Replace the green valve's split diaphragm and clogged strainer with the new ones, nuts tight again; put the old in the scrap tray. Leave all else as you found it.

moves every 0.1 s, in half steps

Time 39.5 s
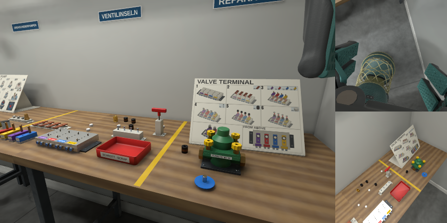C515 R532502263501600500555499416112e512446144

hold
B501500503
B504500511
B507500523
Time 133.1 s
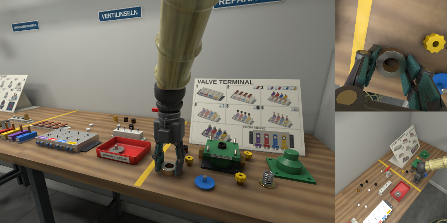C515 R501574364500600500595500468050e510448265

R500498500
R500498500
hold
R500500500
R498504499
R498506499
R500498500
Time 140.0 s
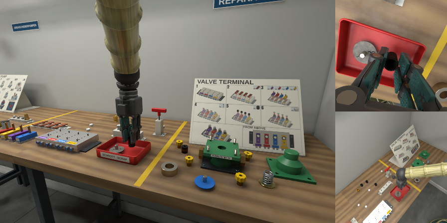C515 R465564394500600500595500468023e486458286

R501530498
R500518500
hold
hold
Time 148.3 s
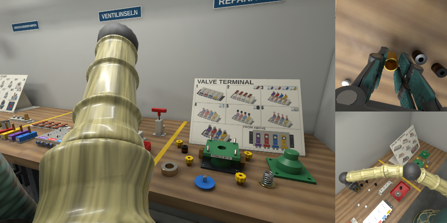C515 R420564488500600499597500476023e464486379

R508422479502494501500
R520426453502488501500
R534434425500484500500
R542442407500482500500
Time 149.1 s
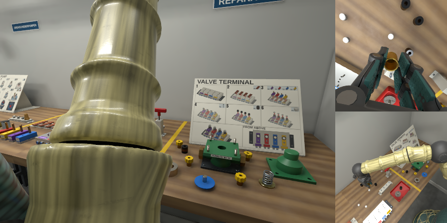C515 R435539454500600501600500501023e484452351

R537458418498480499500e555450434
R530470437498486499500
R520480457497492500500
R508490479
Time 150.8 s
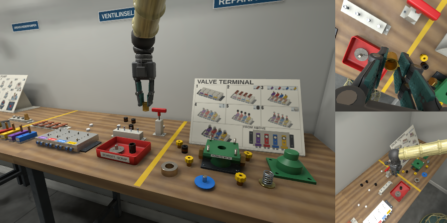C515 R481532407500600500599500486023e507443294

B451501441
B458501449
B467500458
R499500504 B479500473
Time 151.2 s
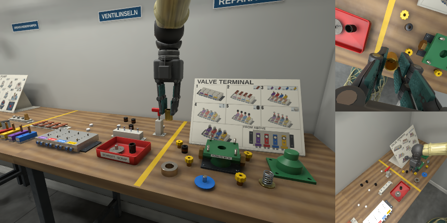C515 R502532378500600501596500470023e509443262

B490499488
R495502506
hold
hold
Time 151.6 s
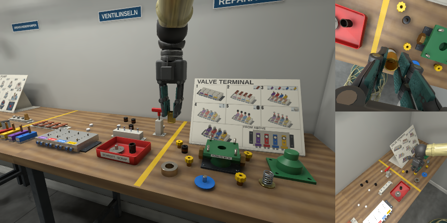C515 R502533375500600500595500469023e508443259

hold
hold
hold
hold
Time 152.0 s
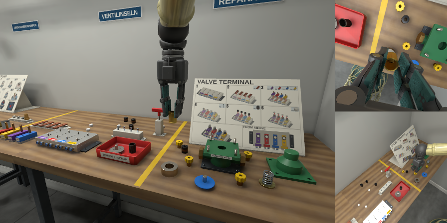C515 R503533375500600500595500469023e509443259

hold
hold
R516506499 B500500500
R534514501
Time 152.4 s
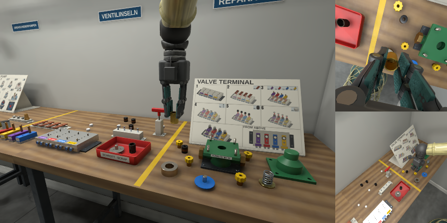C515 R505533375500600500595500469023e509443259

R557524500
R577532500500502500500
R591538498
R601540498
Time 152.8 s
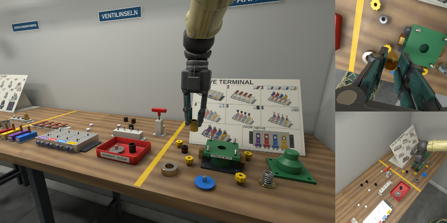C515 R523540374500600500595500468023e517447259

R600542500e556530505
R592540501e552530504
R571536498
R550530500501502498500
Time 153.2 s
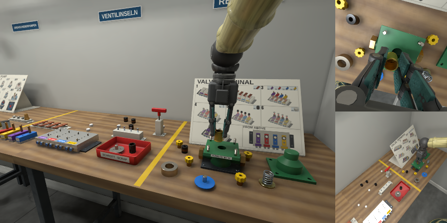C515 R541549374500600500595500468023e529453260

R526526499
R508522499
R500512500
hold
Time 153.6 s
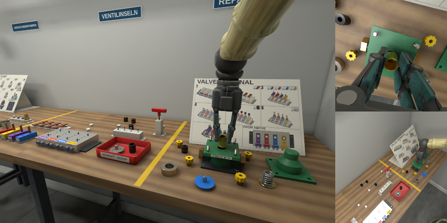C515 R544553374500600500594500467023e530455262

hold
hold
R498502499
R498506499499500502500
R500508500
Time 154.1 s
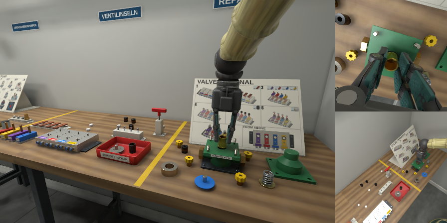C515 R544553374500600500594500467023e530455262

R500508500
R498508499
R498508499
R500510500
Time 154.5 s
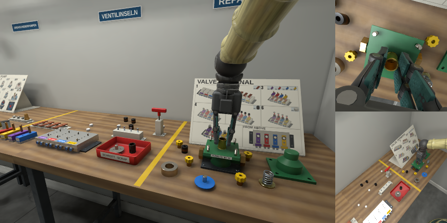C515 R544555374500600500594500467023e531456262

R500512500
R500512500
R498510499
R498510499
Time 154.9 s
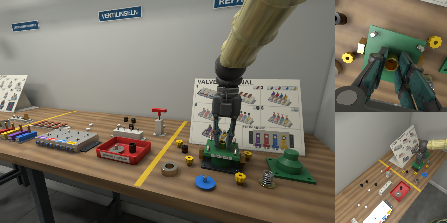C515 R544558374500600500594500467023e531457263

R500510500
R500508500
hold
hold
R500502500500500500516
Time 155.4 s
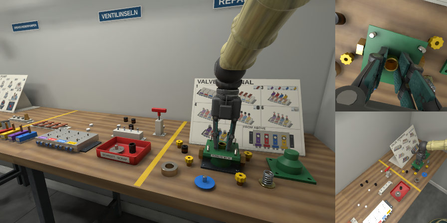C515 R544559374500600500594500467023e531457263

hold
hold
hold
R498490499
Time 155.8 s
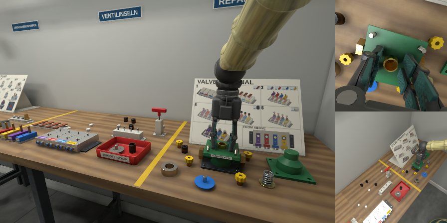C515 R544560374500600500594500467039e531457263

R498474499
R491460498
R476452495500500500503e488482483
R454462491500500500508e480478483
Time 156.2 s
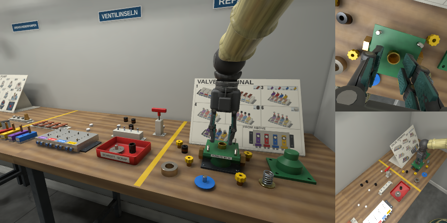C515 R541552374500600500594500467040e529454261

R429480484e469472484
R410496480498500499507e460470487
R400502477
R398518476500500500505
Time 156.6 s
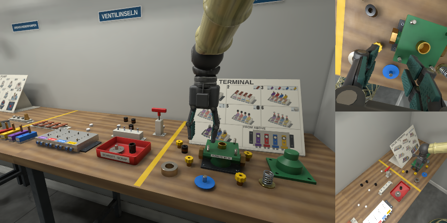C515 R523550370500600500594499467054e521448258

R405540476
R420556480499500502503
R434560485
R450552487
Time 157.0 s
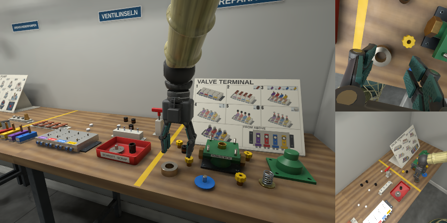C515 R505561365500600499594499467063e512445260

R464536491
R479522494
hold
hold
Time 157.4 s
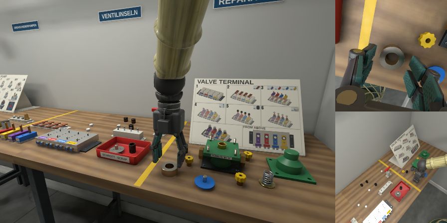C515 R500567364500600499594500467063e510446262

hold
R500516500
R502532501e510512513
R503536500500498500500
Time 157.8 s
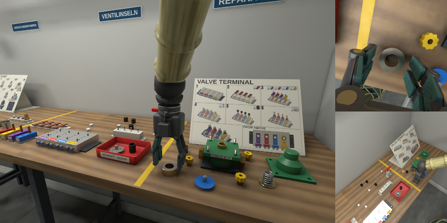C515 R501570364500600499594500467063e511447264

R501530498
R498514499
hold
R500500500
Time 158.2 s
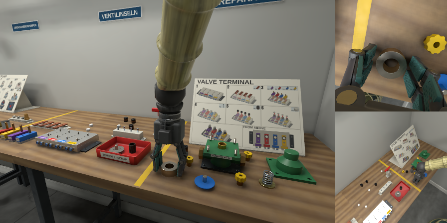C515 R501574364500600500595500468063e512448266

R500500500500500500482
hold
hold
hold
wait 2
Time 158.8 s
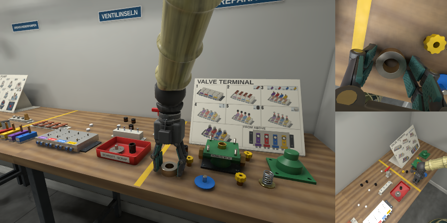C515 R501574364500600500595500468055e512448266

hold
hold
hold
R500500500500500500492
hold
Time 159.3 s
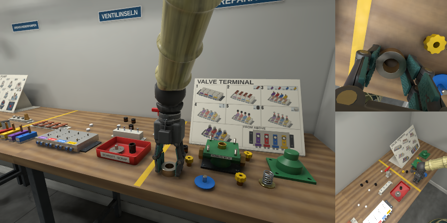C515 R501574364500600500595500468050e512448266

hold
R502480501501500498500
R506458502
R524436505
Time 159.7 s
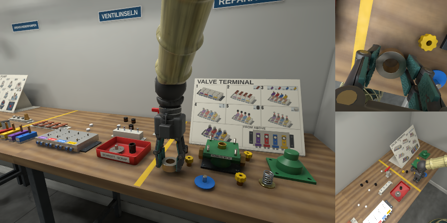C515 R502568364501600500595499468050e511447264

R547422510502500501500
R566416515
R576418519e535502476
R586436522e538512489
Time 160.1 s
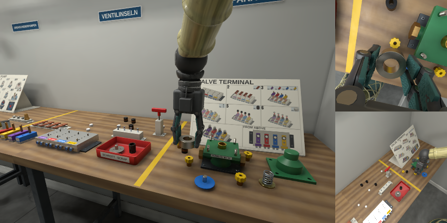C515 R517551368500600501595501468050e517446257

R595464524498502499500e542520501
R602484524
R599496524
R578508519
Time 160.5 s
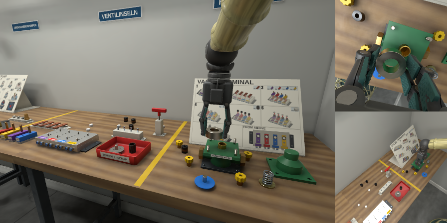C515 R538548373500600500594500467050e527451259

R553520512
R525526506
R508524503
R502512501
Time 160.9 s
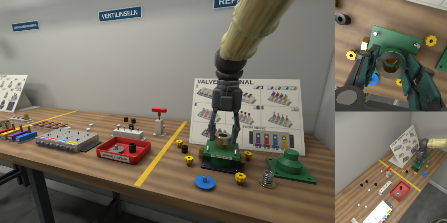C515 R544553374500600500594500467050e530455261

hold
R498498499
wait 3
R498500499
R498504499
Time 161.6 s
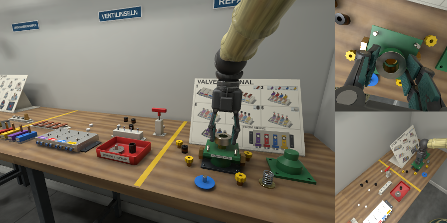C515 R544554374500600500594500467050e530455262

R500506500
R500506500
R500506500
R498506499
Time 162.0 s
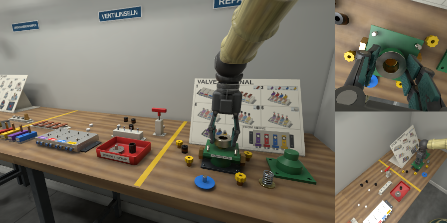C515 R544555374500600500594500467050e530456262

R498508499
R500508500
R499508502
R497508500
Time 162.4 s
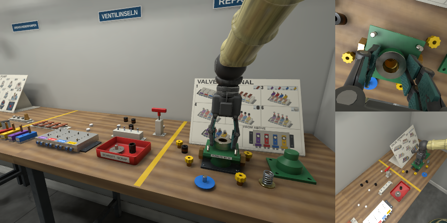C515 R544557374500600500594500467050e531456263

R498506499
hold
R500500500
R500500500
hold
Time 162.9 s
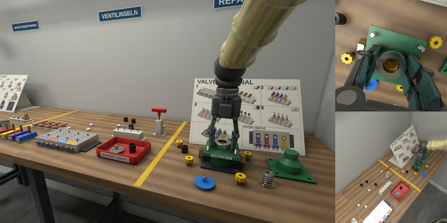C515 R544558374500600500594500467050e531456263

R500502500500500500514
hold
hold
hold
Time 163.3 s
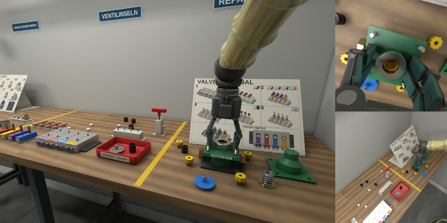C515 R544559374500600500594500467064e531456263

R498490499
R500474500
R495460496500500500497e500490483
R488452486
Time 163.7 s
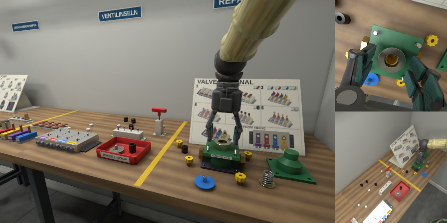C515 R543553374500600500594500467062e531455261

R476462472500500500486
R459482454
R449510442500500500487
R445532434
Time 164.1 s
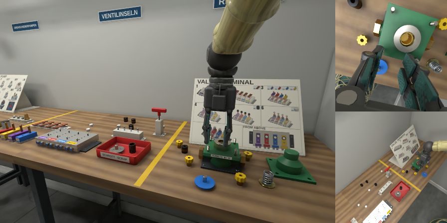C515 R534551363500600501594500467038e527448253

R448548439500500500493
R459558454e498492486
R473556470e506502499
R484544481e502504504
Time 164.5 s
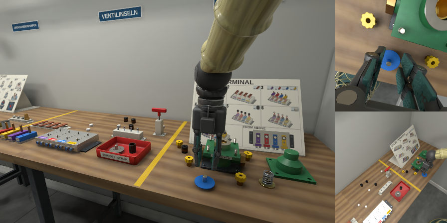C515 R527563354500600501594500467032e526445249

R490526490e499502504
R494510495e500502503
R500500500499500502497e502500501
hold
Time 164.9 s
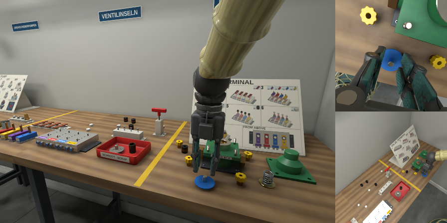C515 R526565353500600500594500467029e525446249

hold
hold
hold
R503514502
R506528505
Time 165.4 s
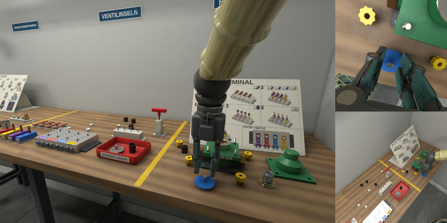C515 R526567353500600500594500467029e526446250

R505530504
R502524501501498498500
R498516499
R497510500500500500500
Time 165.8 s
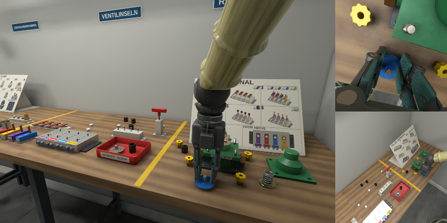C515 R527572354500600501595500468029e526448253

R500506500
R500502500
R498500499500500500479
hold
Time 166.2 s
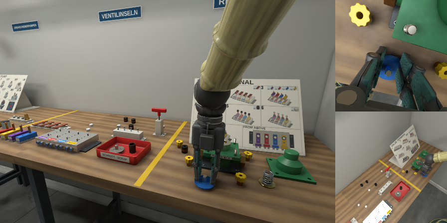C515 R527573354500600500595500467024e526448253

hold
hold
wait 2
R502478501500500500497
R502454504500500500497
